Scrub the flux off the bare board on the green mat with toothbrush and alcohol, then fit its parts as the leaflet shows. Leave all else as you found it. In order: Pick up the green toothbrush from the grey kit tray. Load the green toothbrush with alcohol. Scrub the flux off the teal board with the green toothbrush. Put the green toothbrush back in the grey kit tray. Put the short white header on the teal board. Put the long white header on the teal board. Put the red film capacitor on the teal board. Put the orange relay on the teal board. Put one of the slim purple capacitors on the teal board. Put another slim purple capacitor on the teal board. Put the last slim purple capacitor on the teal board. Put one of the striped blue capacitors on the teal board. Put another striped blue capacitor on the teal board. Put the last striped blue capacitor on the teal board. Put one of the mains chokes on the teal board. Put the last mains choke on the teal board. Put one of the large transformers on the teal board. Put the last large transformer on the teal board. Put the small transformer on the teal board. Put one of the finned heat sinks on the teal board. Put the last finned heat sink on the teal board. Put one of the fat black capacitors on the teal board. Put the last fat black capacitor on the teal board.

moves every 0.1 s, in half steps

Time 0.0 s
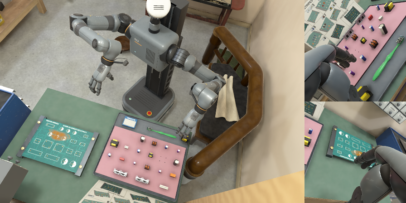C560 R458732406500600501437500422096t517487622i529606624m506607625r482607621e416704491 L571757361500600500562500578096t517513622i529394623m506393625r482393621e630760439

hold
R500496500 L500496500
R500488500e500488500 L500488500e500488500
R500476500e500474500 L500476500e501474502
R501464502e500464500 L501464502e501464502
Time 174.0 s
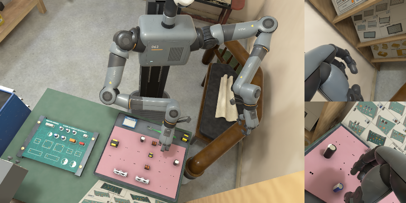C560 R545769339500600501471500404036t517520624i526573625m506573624r487540567e467734392 L644743355500600499465501593011t517472607i526435609m506456575r487460566e662666461

R504522501
hold
hold
hold
R508522498t500505500i500495500m500495500
R515542495
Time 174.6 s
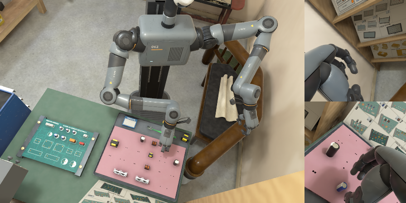C560 R546773339500600500472500404034t517521624i526572625m506572624r487540567e468735393 L644743355500600499465501594011t517472607i526435609m506456575r487460566e662666460

R511544496t500505500i500495500m500495500
R504534499t500504500i500495500m500495500
R500522500500502500500t500504500i500495500m500495500
R500510500t500504500i500495500m500495500
R500504500500500500500t500504500i500495500m500495500
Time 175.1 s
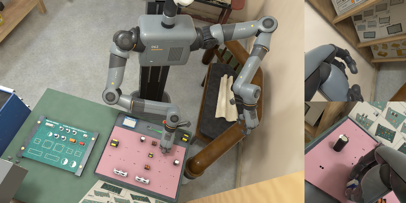C560 R548781338500600501471501404018t517528624i525563625m506563624r487540567e470737394 L644743355500600499465501594011t517472607i526435609m506456575r487460566e662666460

Rt500504500i500495500m500495500
Rt500505500i499495500m500495500
Rt500505500i499495500m500495500
Rt500501500i500498500m500499500
Rt501506498i500497499m500498499r500500499
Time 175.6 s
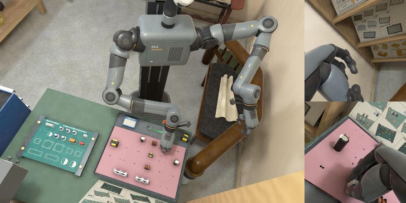C560 R548781338500600501471501404009t517532624i524558625m506558625r487540567e470737394 L644743355500600499465501594011t517472607i526435609m506456575r487460566e662666461

Rt501513496i500495497m500495497r500500497
Rt502517494i499492496m500493496
Rt502515495i499493497r500500497
Rt502515495i499492498m500492497r500500497
R500498500r500500497
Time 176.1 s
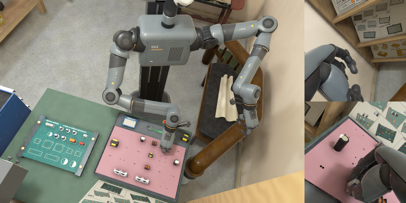C560 R548781338500600501471501404007t517534623i524557624m506557624r487540562e470737394 L644743355500600499465501594011t517472607i526435609m506456575r487460566e662666461

R500490500r500500497
R500482500
R498466501r500501497e496488489
R494450502
R476438503
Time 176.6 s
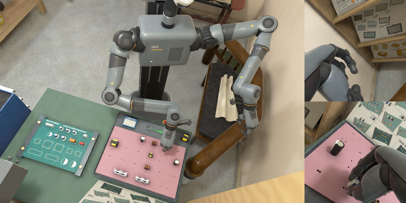C560 R547774338500600500471500404006t517534623i524557625m506557625r487541558e469735393 L644743355500600499465501594011t517472607i526435609m506456575r487460566e662665460

R453438504r500501499
R425454507
R399472506e412486527
R389488501e403480537
R389496493
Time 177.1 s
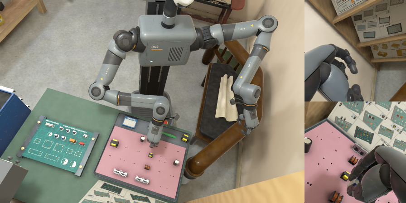C560 R526763340500600500471500404006t517534623i524557625m506557625r487542557e450732398 L644743355500600499465501594011t517472607i526435609m506456575r487460566e662665460

R390500482
R392500475
R390500476e425460549
R390500482e426454552
R388500489e432450559 Le503504501
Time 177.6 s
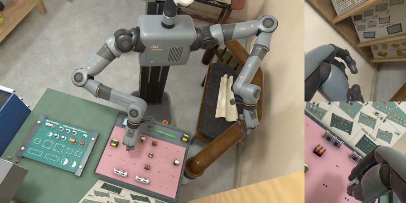C560 R496763335500600501471501404006t517534623i524557625m506557625r487542557e429723412 L644743355500600499465501594011t517472607i526435609m506456575r487460566e662664460

R386500496
R388500504
R387500508
R387500514
R391500519e461410564
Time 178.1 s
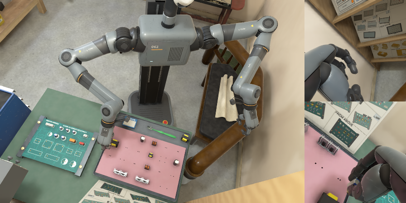C560 R465763336500600501471501404006t517534623i524557625m506557625r487542557e414706430 L644743355500600499465501594011t517472607i526435609m506456575r487460566e662666460

R395500525
R396498528
R410500532500498500500e493406550
R424500532e496464556
R425502534e496512568
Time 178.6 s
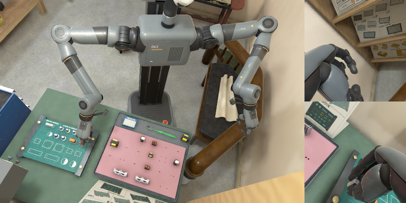C560 R440763344501600500472501404006t517534623i524557625m506557625r487542557e410684445 L644743355500600499465501594011t517472607i526435609m506456575r487460566e662666460

R408502535
R396500535
R391500526501500502500
R387500514e504512534
R387500508e502512520 Le500502500
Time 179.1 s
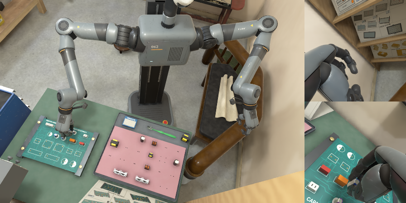C560 R413763351500600500472500404006t517534623i524557625m506557625r487542557e411689461 L644743355500600499465501594011t517472607i526435609m506456575r487460566e662666460

R390502509
R390512511
R398522509
R420538506
R449550503
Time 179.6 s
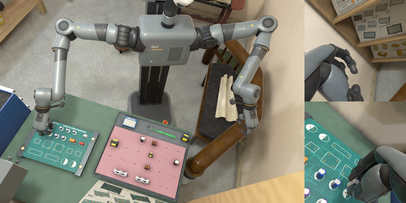C560 R385768354501600501472501404006t517534623i524557625m506557625r487542557e410689460 L644743355500600499465501594011t517472607i526435609m506456575r487460566e662665460

R475546501
R492534500e500506485
Re500502492
R501504502 Le500498500
hold
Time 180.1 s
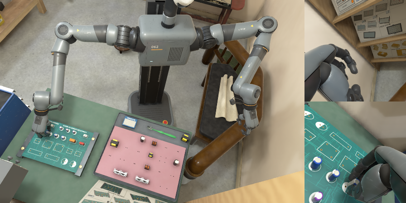C560 R382776354500600501472501404006t517534623i524557625m506557625r487542557e410691456 L644743355500600499465501594011t517472607i526435609m506456575r487460566e662666460

hold
R502504499497498499500
R503508501496498499500
R501508502t501514496m500492496r500501499
R501506502
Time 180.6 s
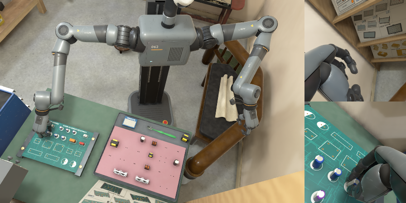C560 R382777354500600499473499404006t517534623i524557625m506557625r486542557e410693457 L644743355500600499465501594011t517472607i526435609m506456575r487460566e662666460

R499504498
R499504498
hold
R500504500
hold
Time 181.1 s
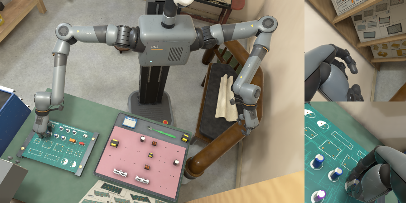C560 R382778354500600499473499404007t516534624i524557625m506557624r486543556e410693457 L644743355500600499465501594011t517472607i526435609m506456575r487460566e662666460

hold
hold
R498502501t501507498i500496499m500496498
R498504501t500501500i500499500m500499500
R500504500t500499500i500501500m500501500
Rt500499500i500502500m500502500
